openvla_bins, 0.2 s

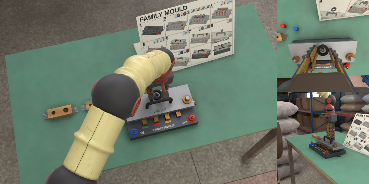R 76 4 1453, -1 39 92, 97 -22 11, 42. Base. Camera 1433, 1 -41 -91

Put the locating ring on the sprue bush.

128 130 135 128 128 128 62 128 128 128
